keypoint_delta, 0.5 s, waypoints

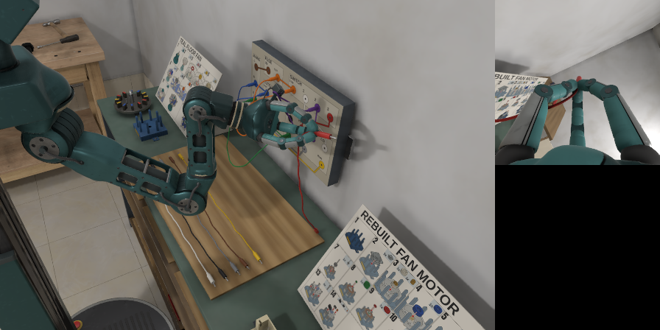R 132 435 638, 82 -16 -56, -53 -59 -61, 2, tips 0 -9 153, 7 4 153, -9 5 153. Base. Camera 1766, 1 63 77, 100 -2 0

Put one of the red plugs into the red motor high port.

R497516500501519500508525504t500501500i499499500m506496496 B500500499
